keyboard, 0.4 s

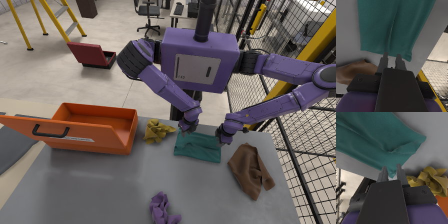R 133 740 442, 0 100 -1, -86 0 -51, 27. L 316 751 394, 1 100 3, 15 -3 99, 24. Base. Camera 1657, 4 78 62, 100 -4 0

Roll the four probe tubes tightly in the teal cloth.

R> a3 r2 w13 q14 L> d5 r3 w17 i2 z6
